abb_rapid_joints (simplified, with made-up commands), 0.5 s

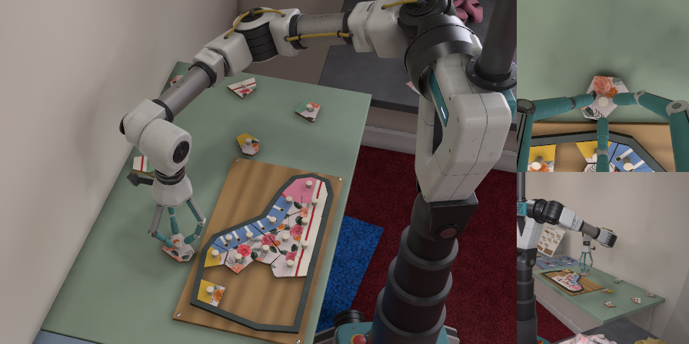R joints 64 33 -75 84 -112 88 8, 529 -85 47, 0 0 -100, -75 -66 0, 29, tips 0 -21 200, 18 11 200, -18 10 200. Torso joints 413. Base. Camera 462 1004 1420, -7 -68 -73, -100 9 1
MoveAbsJ [63.9,32.9,-74.7,84.5,-111.7,88.0,7.8], v10, fine, tool0;
g_MoveTo 28.9;
Set_thumb [0.0,-20.6,199.8];
Set_index [18.1,10.8,199.8];
Set_middle [-18.2,10.3,199.8];
Set_torso [412.6];
Set_base [0.0,0.0,0.0];

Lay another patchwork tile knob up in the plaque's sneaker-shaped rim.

MoveAbsJ [63.0,32.8,-75.0,84.0,-112.5,86.8,7.7], v10, fine, tool0;
Set_index [18.2,10.9,199.8];
Set_middle [-18.3,10.2,199.7];
Set_base [0.1,0.1,0.0];
